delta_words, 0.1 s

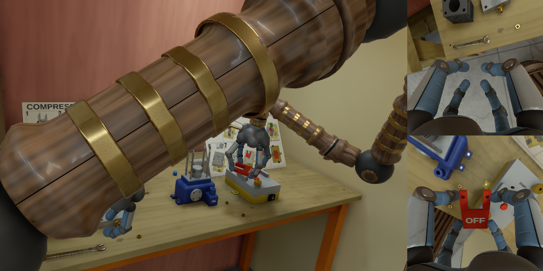R 216 454 1121, -7 99 8, 95 4 32, 91, tips 0 -57 178, 53 3 178, 3 54 178, -53 -2 178. L -199 437 650, -33 91 23, 53 -2 85, 43, tips 0 31 178, 31 0 179, 0 -31 179, -31 0 179. Camera 601, 3 29 96, 99 -11 0

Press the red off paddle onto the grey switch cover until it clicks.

R right 22 down 4 away 40 tipnear 2 cw 14 close 15t500511497i489487497m488486496r511512497 L right 0t500500500i500500500m500500500r500500500
